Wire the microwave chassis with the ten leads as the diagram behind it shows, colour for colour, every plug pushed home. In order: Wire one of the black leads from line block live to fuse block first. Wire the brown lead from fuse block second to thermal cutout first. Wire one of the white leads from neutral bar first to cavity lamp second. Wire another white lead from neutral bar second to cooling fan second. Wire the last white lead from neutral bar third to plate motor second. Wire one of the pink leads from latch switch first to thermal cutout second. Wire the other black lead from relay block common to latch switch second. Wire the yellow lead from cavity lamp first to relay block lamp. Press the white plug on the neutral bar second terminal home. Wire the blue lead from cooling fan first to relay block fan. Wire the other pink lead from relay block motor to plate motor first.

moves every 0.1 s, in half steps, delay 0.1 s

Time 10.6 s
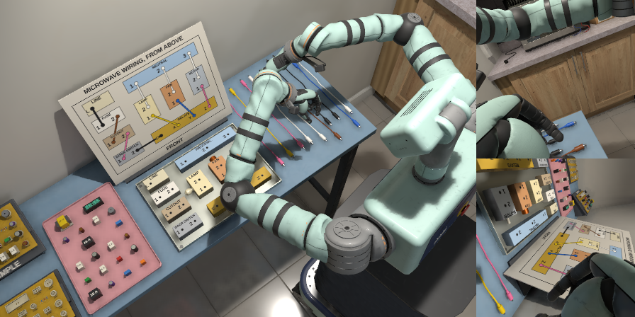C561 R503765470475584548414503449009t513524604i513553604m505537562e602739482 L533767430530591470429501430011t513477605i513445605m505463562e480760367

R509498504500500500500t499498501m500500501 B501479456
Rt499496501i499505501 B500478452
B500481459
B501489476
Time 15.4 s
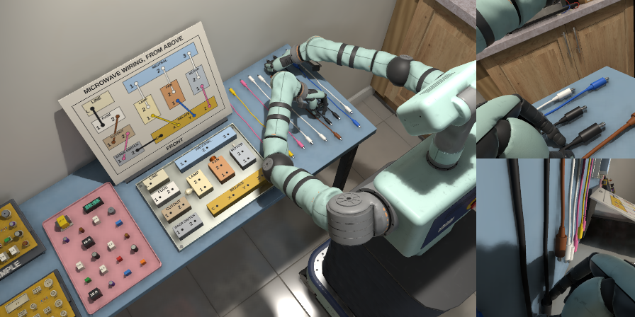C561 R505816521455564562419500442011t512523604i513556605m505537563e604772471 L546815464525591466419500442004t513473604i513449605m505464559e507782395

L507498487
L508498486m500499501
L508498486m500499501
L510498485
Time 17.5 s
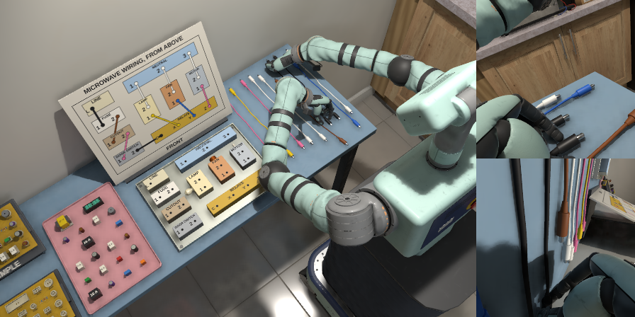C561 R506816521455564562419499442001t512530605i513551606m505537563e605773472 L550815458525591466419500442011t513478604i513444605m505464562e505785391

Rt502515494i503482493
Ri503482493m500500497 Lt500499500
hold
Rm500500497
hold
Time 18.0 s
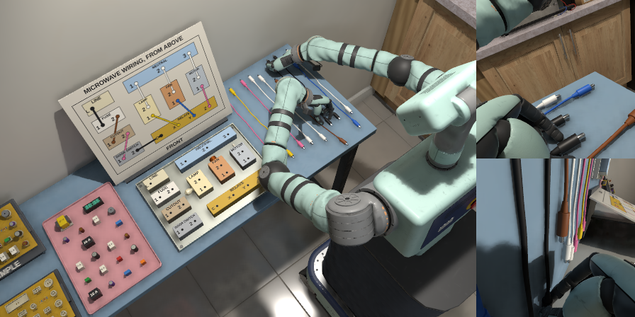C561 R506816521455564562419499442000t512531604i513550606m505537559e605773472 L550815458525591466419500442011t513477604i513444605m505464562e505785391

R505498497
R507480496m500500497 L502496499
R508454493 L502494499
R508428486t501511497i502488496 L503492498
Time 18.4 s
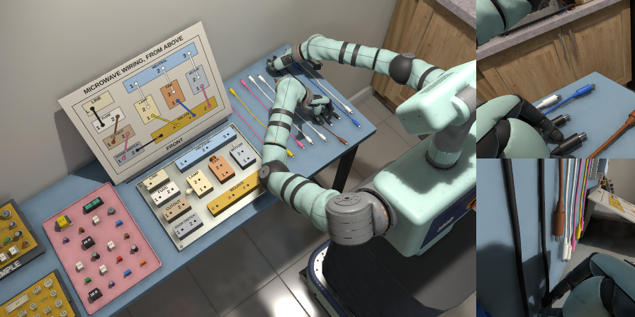C561 R507813521455564562419500442000t512531604i513549606m505537556e607772473 L550815458525591466419500442010t513477604i513444605m505464562e505785391

R512412477t501507498i501492497m500500498 L504492495
R516406472t501509497i502490497m500501498e537450532 L502492495
R519404469500500500500t501511496i502489496 L502492496
R522404467t501513496i502487496
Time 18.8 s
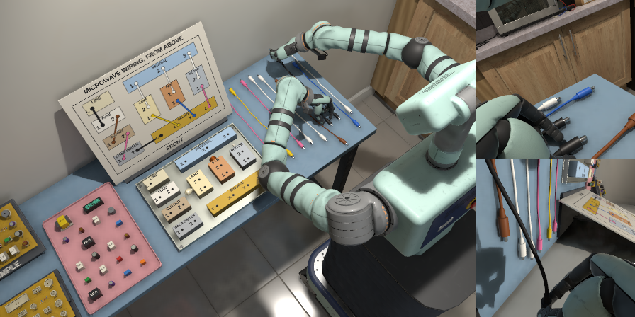C561 R509795516455564563418500442001t512530604i513549606m505538553e615763480 L550814458525591466419500442010t513477604i513444605m505464562e504785391

R527406462t502514495i502485494
R530408455t502515495i503484494
R532412452t502516494i503483493
R534420451
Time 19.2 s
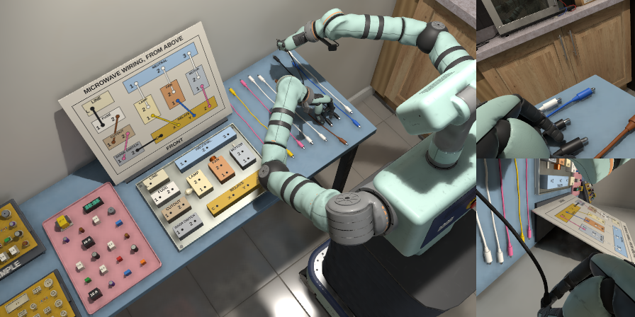C561 R515775508456564563418500442001t512530604i514549606m505538553e624753485 L550814458525591466419500442010t513477604i513444605m505464562e504785391

R533426449
R530444455
R525462463
R515480478
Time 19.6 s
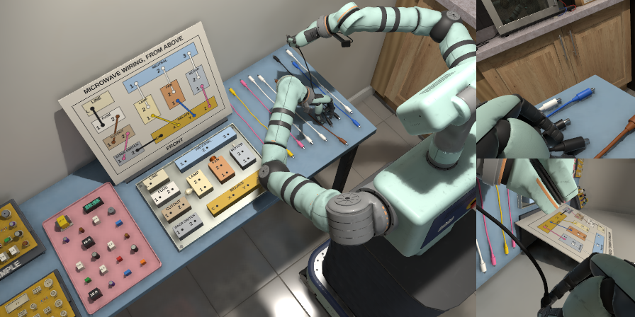C561 R522761498455564563418500442001t512530604i513549606m505538553e631745487 L550814458525591466419500442010t513477604i513444605m505464562e504785391

Rt502513495i503486495
R501496497t501509497i501491497
Rt501507498i501492498
hold
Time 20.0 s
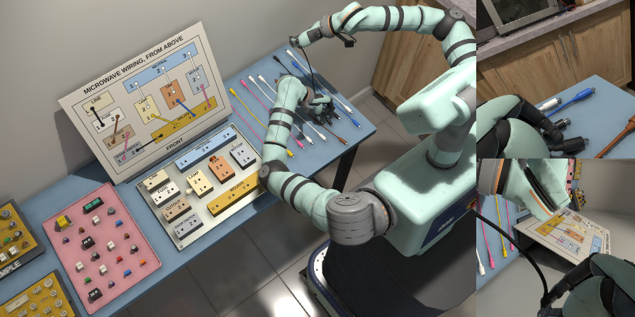C561 R523760496455564562419500442001t512530604i513549606m505538553e632743487 L550814458525591466419500442010t513477604i513444605m505464562e504785391

Rm500500501
L500496496
L502496495
hold
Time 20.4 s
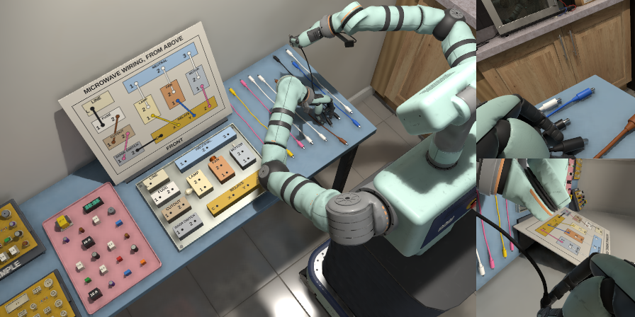C561 R523760496455564562419500442002t512529605i513549606m505538553e632743487 L550814458525591466419500442010t513477604i513444605m505464562e504785391

hold
L502498496
L506500494t500498500i500503500
Lt500495500i500505500
Li500506500
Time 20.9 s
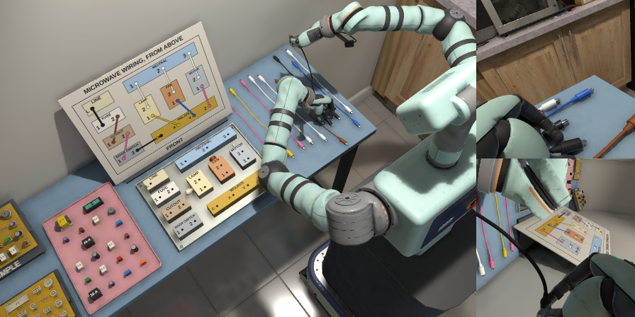C561 R523760496455564562419500442002t512529605i513549606m505538554e632743487 L551814458525591466419500442010t513477604i513445606m505464562e504785390

Lt500496500i501506500
Lt500496500i501506500
Lt500497500i501503500
Lt500496499i500505498
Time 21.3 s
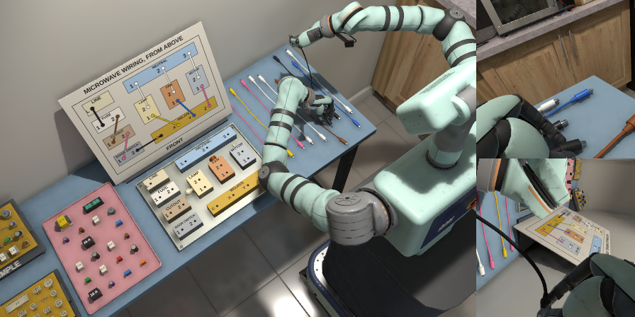C561 R523760496455564562419500442002t512529605i513549606m505538554e632743487 L551814457525591466419500442003t513473605i513450606m505463562e504785390

Lt500492497i501508496m500500498
Lt501489496i502511496m500500497
hold
Lm500500497
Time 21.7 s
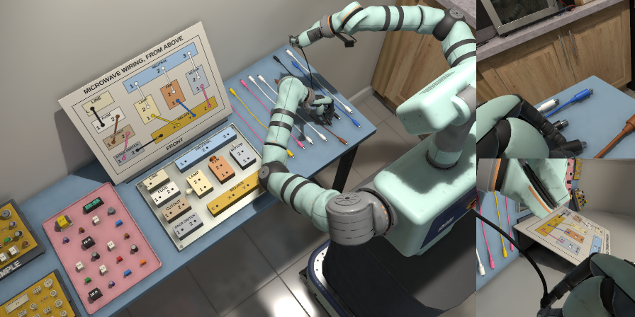C561 R523760496455564562419500442002t512529605i513549606m505538554e632743487 L551814457525591466419500442001t513472604i514452605m506463561e504785390

Li501511496m500500497
hold
Lm500500497
R504498491497502499500 L497484499501500502500
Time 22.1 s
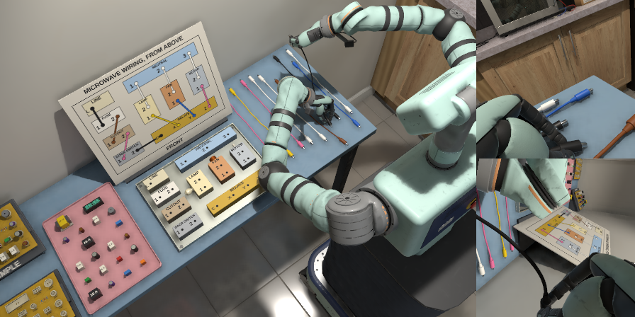C561 R523760496455564562419500442002t512529605i513549606m505538554e632743487 L551814457525591466419500442001t513471604i514452605m506463557e504785390

R507498484493504499500 L492466502504500502500
R504502482487506498500 L489462504509500504500m500500498
R498506485479510496500 L488468502513500507500
R497506486473512497500 L486472499515498510500
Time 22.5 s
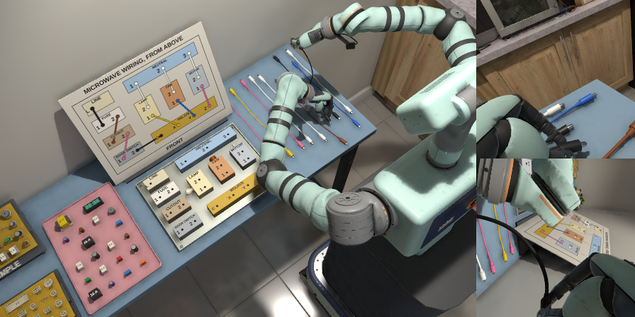C561 R524761494458568560417497444002t512529605i513549606m505538554e632743487 L549809458523592469419501442001t513471604i513452605m506463555e502783391

R494508485470512496500 L486474499516498512500m500499499
R494510485470514496500 L484476500518500511500
R493510488470514496500 L483478498519500510500
R494510490468514495500 L485478497519500512500
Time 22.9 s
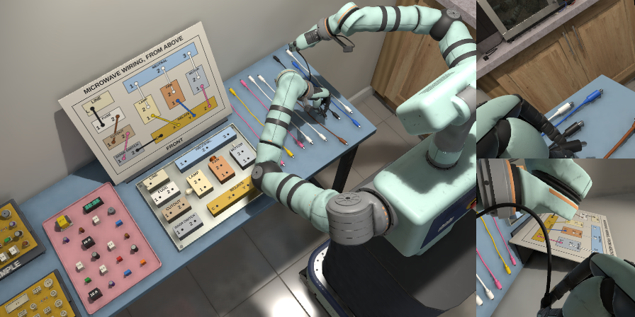C561 R523764491465581547412489454002t512529605i513549606m505538554e630743487 L546804459516597481419502441001t513471604i513452605m506462553e499781389

R493510488468514495500 L485480497519500512500
R495510487468514495500 L484480500519500512500e496506489
R496512489468514495500 L484478500519500512500
R494512490469514497500 L486478499518500511500
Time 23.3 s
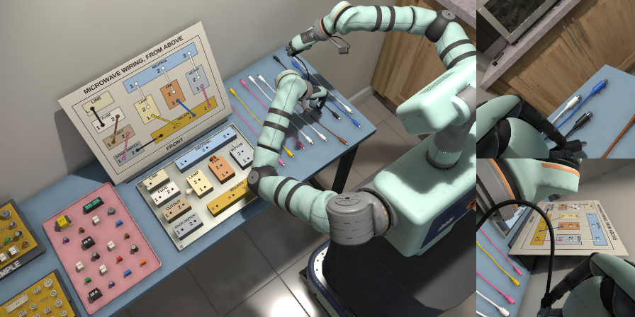C561 R522767488473592528407482468002t512529605i513549606m505538554e627743487 L542800460507600496419503441001t513471604i513452605m506462553e497782386

R493512488469514497500 L485480497519500510500
R494512490468514495500 L485480497520500512500
R494512490468514495500 L484478500519500512500
R496512489469514497500 L484478500519500512500
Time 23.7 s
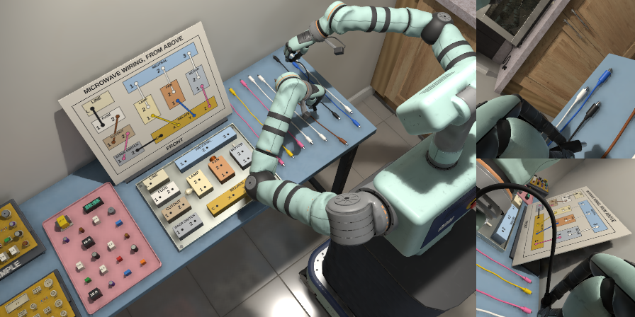C561 R520771486478597507404479484002t512529605i513549606m505538554e624745486 L538796460498599511419505442001t513471604i513452605m506462553e495783382

R496512489469514497500 L486480499519500512500
R494512490468514495500 L486480499519500512500
R494512490468514495500 L486480499519500512500
R495514487469514497500 L486480499519500510500
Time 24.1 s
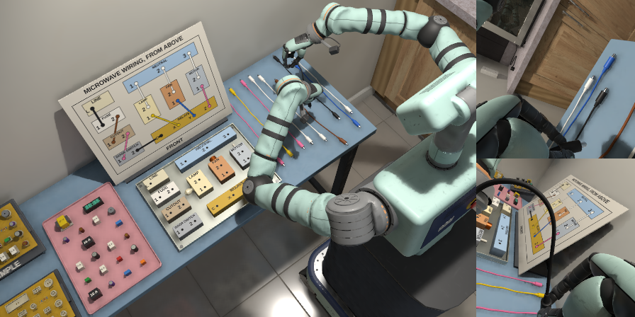C561 R519774483480597485402480499002t512529605i513549606m505538554e622747485 L534792461489596525418505443001t513471604i513452605m506462553e493783380

R496514489469514497500 L486480499519500510500
R497514490469514494500 L483480498519498512500e502514487
R496514489469514494500 L484480500519498512500
R496514489468514495500 L486480499519500512500
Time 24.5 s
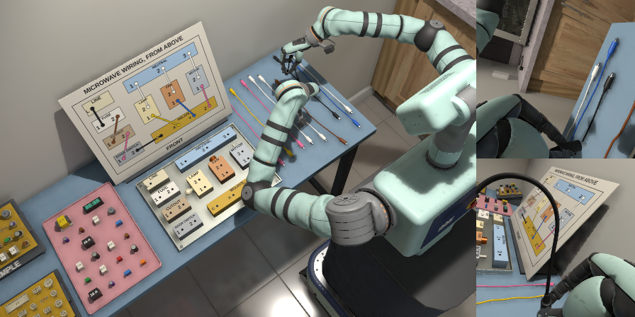C561 R517778480481591463402485515002t512529605i513549606m505538554e621751485 L529788462480590539418507443001t513471604i513452605m506462553e492785377

R496514489469514497500 L486480499520500512500
R496514489469514497500 L486480499520500512500
R496514489468514495500 L486482499519500512500t503490497
R498508492480510497500 L490486499512500509500
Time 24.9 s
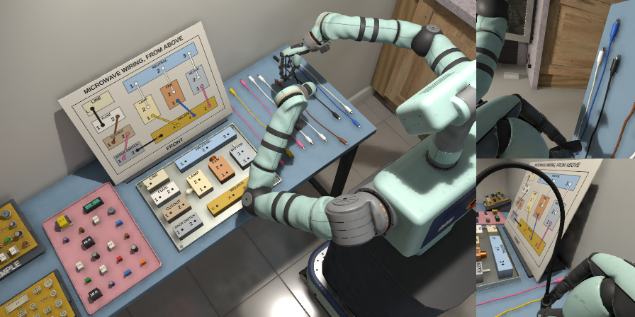C561 R516781478478580444404493528002t512529605i513549606m505538554e620755484 L526784463473581552418508444001t513471604i513452605m506462553e492788373

R500502496493504499500
hold
L502498499t500489496
hold
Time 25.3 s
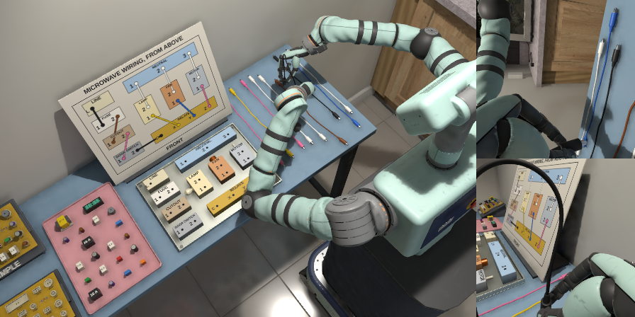C561 R515783477477574437405498533002t512529605i513549606m505538554e620757483 L524782463470577556417508444002t515471604i513452605m506462553e492788372

B500503500
B500509500
R500496496 B500517500
B501525499
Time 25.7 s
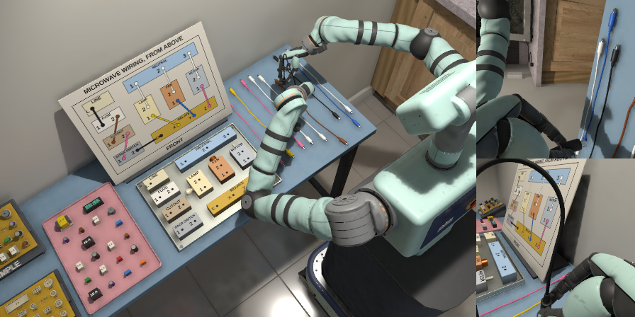C561 R515783476476574437405497532002t512529605i513549606m505538554e619757482 L523782463469577556417507444001t514471604i513452605m506462553e491788371

B501533499
B500540500
B500546500
B501552499
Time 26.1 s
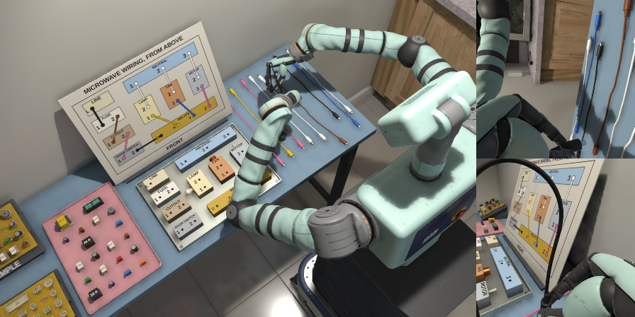C561 R503783468476574437405498533002t512529605i513549606m505538554e607757474 L511782454470577556417507444001t514471604i513452605m506462553e479788363

B501557499
B501560500
B501564500
B501567499
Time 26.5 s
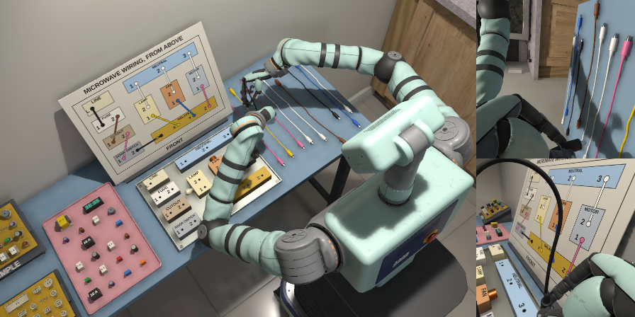C561 R483783454476574437406498533002t512529605i513549606m505538554e587757460 L491782440470577556417507445001t514471604i513452605m506462553e459788349

B501569499
B501569499
B501569499
B501569500
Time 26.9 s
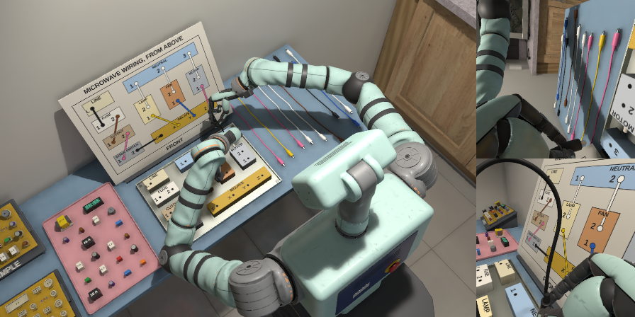C561 R458783437476574437406498533002t512529605i513549606m505538554e563757443 L466782423470577556417508445001t514471604i513452605m506462553e434788333

Lt500490497 B501566500
B501563499
B501559499
B501555499
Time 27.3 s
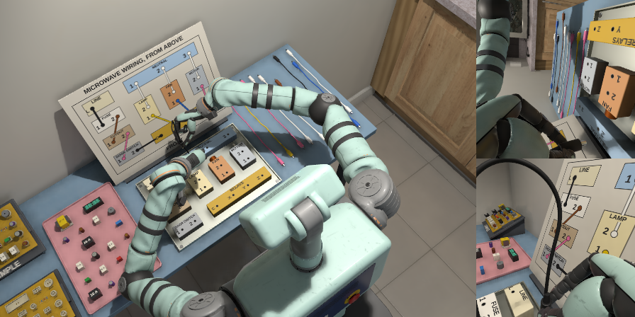C561 R433783420476574438406498533002t512529605i513549606m505538554e538757426 L442782406470577556417508445001t514471604i513452605m506462553e410788316

Rt502508497 B501549500
B501543500
B501537500
B500530499
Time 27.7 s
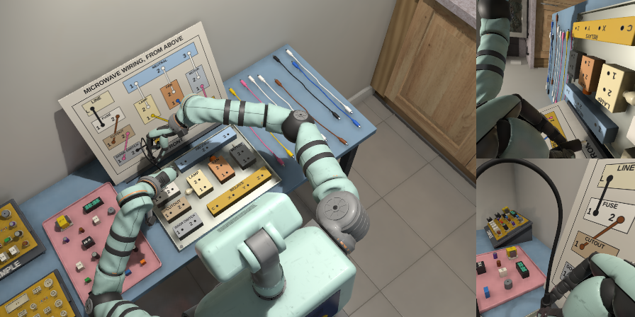C561 R415783407476575438406498533001t513530604i513549606m505538554e520757414 L423782394470577556417508445001t514471604i513452605m506462553e391788304

B500522499
B500514500
B500506500
hold
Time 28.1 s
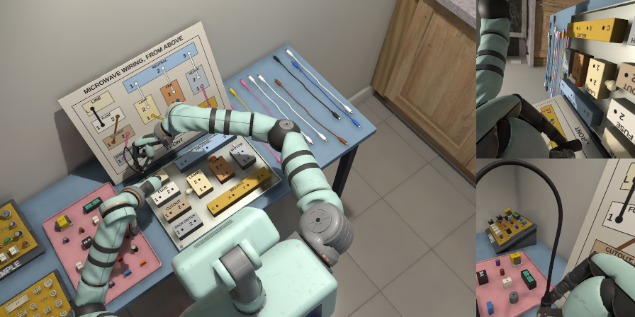C561 R406783401476575438406498533001t514530604i513549606m505538554e512757408 L415782388470577556417508445001t514471604i513452605m506462553e383788298

hold
hold
hold
R502528495502500503500 L501528497500500504500
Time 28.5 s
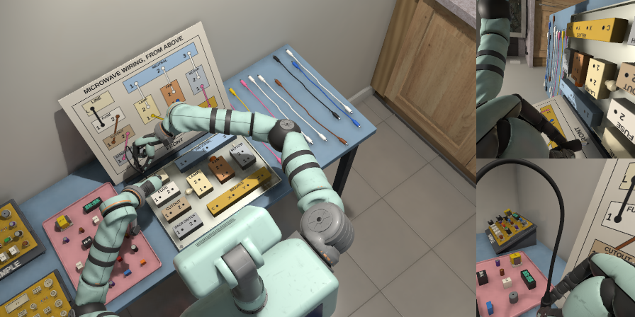C561 R407783402476574437406498534001t514530604i513549606m505538554e512757407 L416782388470577556417507445001t514471604i513452605m506462553e382788298

R507558496503500505500 L504558500499500507500
R508564498503500505500 L506562503499500507500
R506556499503500505500 L508554502499500507500
R505546497t500507498 L504544500501500506500
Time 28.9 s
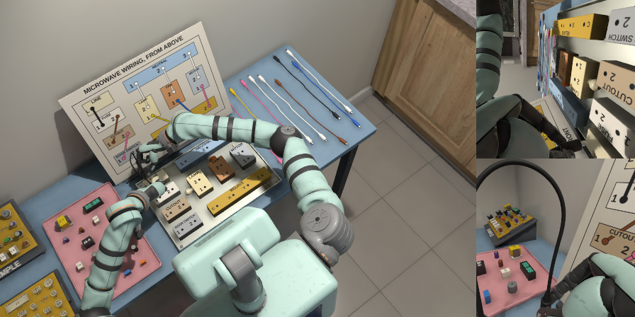C561 R408793402474575439406494533001t514530604i513549606m505538554e513764406 L416792388467576556416504445001t514471604i513452605m506462553e385793295

R504536495501500502500 L501536497e516522488
R502518496501500502500 L501518497e513514495
hold
hold
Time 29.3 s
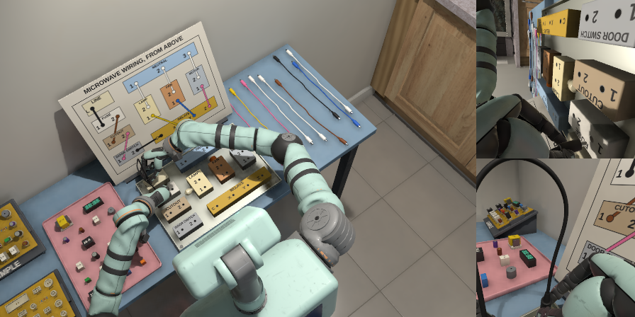C561 R408801402472575439406492533002t513529604i513549606m505538554e514770404 L416801389465575556416502445001t514471604i513452605m506462553e389798292

R501496497
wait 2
Lt499490497
R501496497
hold
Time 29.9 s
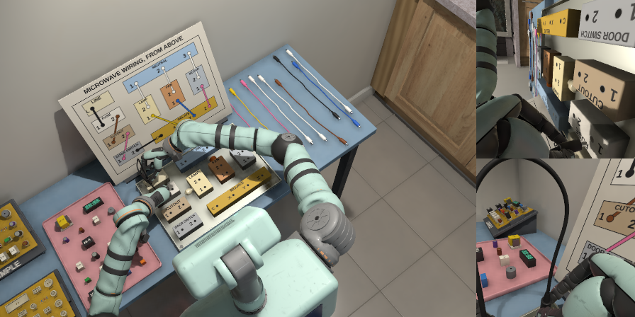C561 R408801401472575439406492533002t513529604i513549606m505538554e514770404 L416801389465575556416502445001t513471604i513452605m506462553e389798292

R501498497
hold
hold
R503498498504500500500 L502500496497500495500
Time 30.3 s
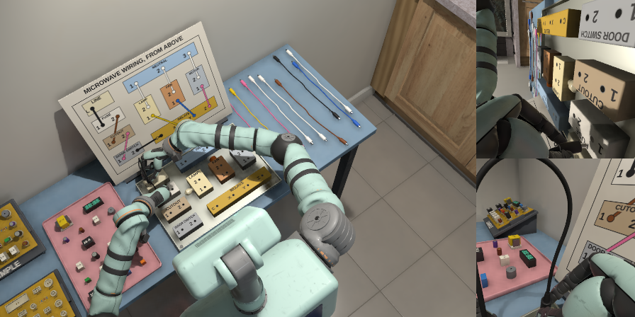C561 R408801401472575439406492533002t513529604i513549606m505538554e514770404 L416801389465575556416502445001t512471604i513452605m506462553e389798292

R503500498507500501500 L503504494497500490500
R503502498505500502500 L503504494
R502504496503500501500 L502504496t502489497
R501504497 L502504499
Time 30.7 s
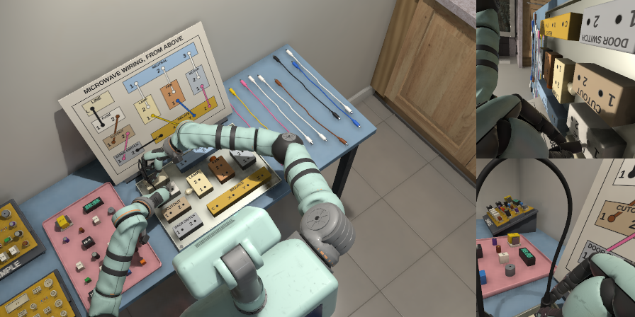C561 R408802401472577442406491533002t513529604i513549606m505538554e514770404 L417802388469577555416505445001t512471604i513452605m506462553e389798291

R502504499 L502504499
R502504499 L501504497
R502504499t499508498i502490496 L499506498
R502506499t499510498i502489496 L497506499
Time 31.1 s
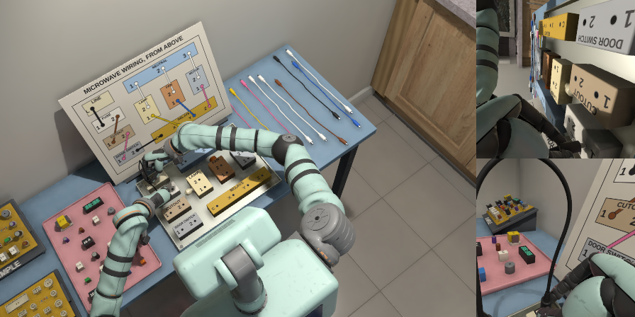C561 R408803402472577442406490533002t513530604i513549606m505538554e514770404 L417803388469577555416505445001t512471604i513452605m506462553e389799291

R502506499t499511497i502488495m500500499 L497506499
Rt500514495i502487495 L497506499499500498500
R501504497t500516494i502486494
Rt500517494i502485494
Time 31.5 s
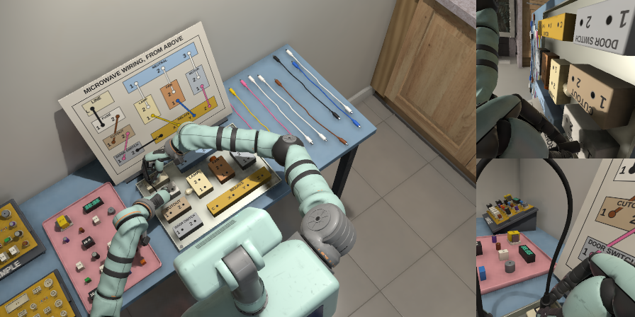C561 R409804402472577442406490533001t513529605i514548605m505538553e514771404 L417804388469577555416505445001t511471604i513452605m506462553e389799290

Rt500516494 Lt504490497
Ri503484494
Rt501520492i504481491 Lt505487496i503514495
R499506498t501524489i505476488 L500504500t505479491i504521490
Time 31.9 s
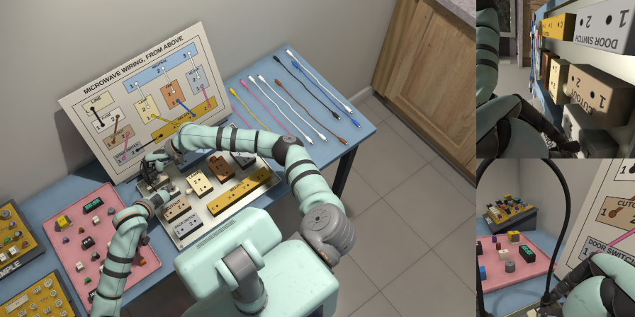C561 R409804401472577442406490533001t513530604i513548605m505538553e514771404 L417804388469578555416506445001t511471604i513452605m506462553e389799290

Rt501525489 L500506500t506476489i505524488
R499508498i505476488 L497508499i504525487
R499510498 L497508499
R499510498 L497510499
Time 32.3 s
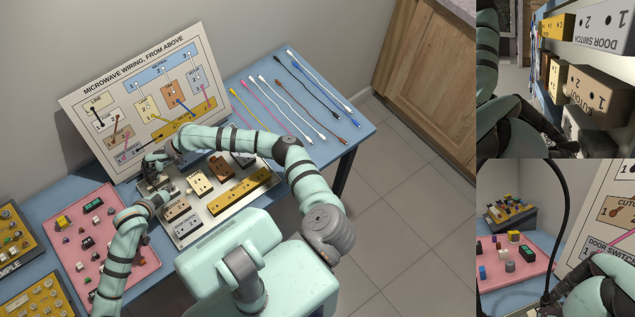C561 R408804401472577442406490533000t513530604i513548605m505538553e514771404 L417804388469578555416506445000t511470604i513452605m506462553e389799290

R500512500 L497512499
R500514500 L496514500
R499516498 L494516501
R499516498 L494516501
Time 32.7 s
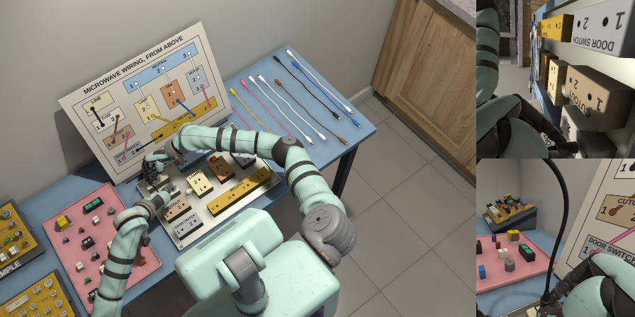C561 R408805402472577442406490533000t514530604i513548605m505538553e514772403 L417805387469577555416506445000t510469603i513452605m506462553e389800289

R499518498 L494516501
Lt509477490i505525488
L496510498
hold
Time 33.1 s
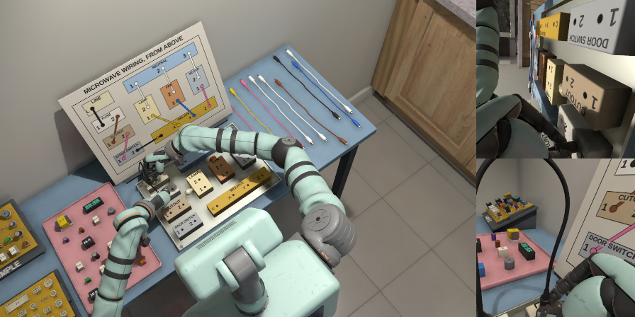C561 R408806402471576442406490533000t514531604i513548605m505538553e514772403 L417806388469577555416506446000t510469603i513452605m506462553e390800289

hold
R498504497 L498504501
R498498497t499518492i504481491 L501500502t507483493i504520491
Rt499507498i501493498 L501500502t502494498i501507498
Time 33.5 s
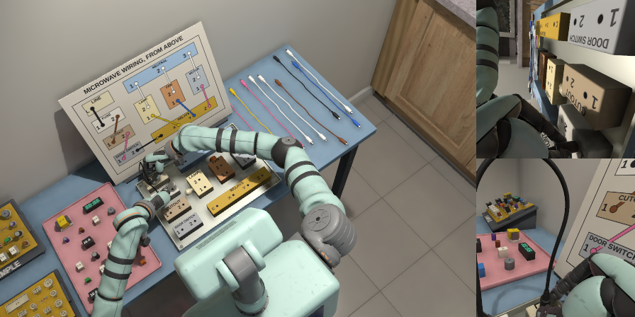C561 R408806402472577442406490533000t514530604i513548605m505538553e514772403 L417806388469578555416506445000t511469603i513452606m506462553e389800289

R499500498t501500500i500501500 Lt499500500i500499500
Rt501500500i500502500 Lt499500500i500498500
Rt501499500i500502500 Lt500501500i500497500
Rt500499500i500502500 Lt500501500
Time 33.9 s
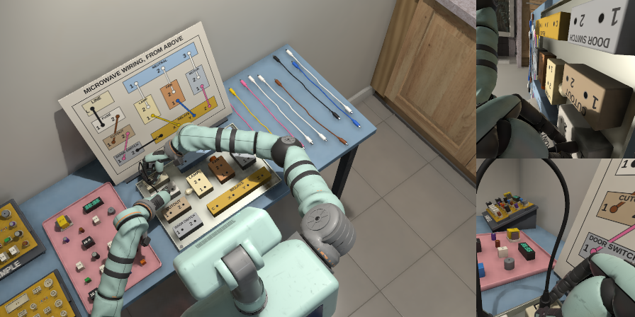C561 R408806402472577442406491533004t515528605i513550605m505538553e514772403 L417806388469578555416505445003t510472604i513450606m506462553e390800290

Rt499496499i499506500m500500501 Lt501505500i499494500m500500501
Rt498495499m500501503 Lt502506500m500499503
Rt498495499m500500504 Lm500501505
Rt499498500i500502500m500498506 Lt502502501m500503505
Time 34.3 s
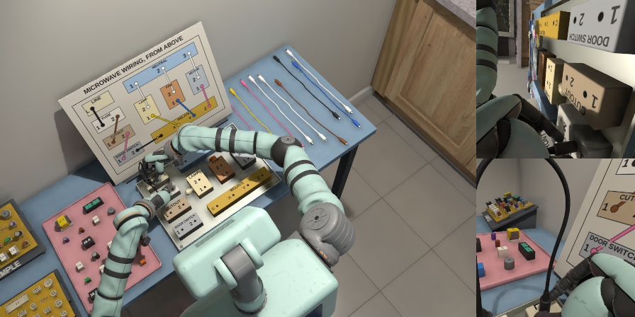C561 R408806402472577442406491533011t514524604i513555605m505538554e514772403 L417806388469578555416505445011t511476604i513444606m506462555e390800289

R502494499m500499504 L502494496m500501505
R507478508m500500503 L507478489m499500504
R511456519m500500502 L513458479i500501500
R513438523m500500502 L514438476m500500502e486482512
